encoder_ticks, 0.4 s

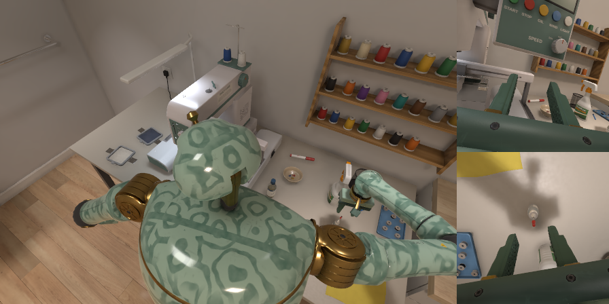R joints 71 74 -86 110 102 -87 62, 395 -387 145, 1 1 -100, -1 100 1, 44. L joints -9 57 -46 124 -103 -51 -24, 352 175 234, 83 -49 27, -51 -86 2, 44. Torso joints 384. Base. Camera -186 -78 1014, 64 21 -74, 30 -95 -1
2852,2889,1069,3295,3213,1058,2754,44,1948,2695,1525,3460,876,1471,1776,44,384,0,0,2048

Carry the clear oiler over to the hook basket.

2846,2863,1018,3267,3164,1124,2746,20,1947,2696,1526,3462,877,1471,1775,44,383,0,0,2048
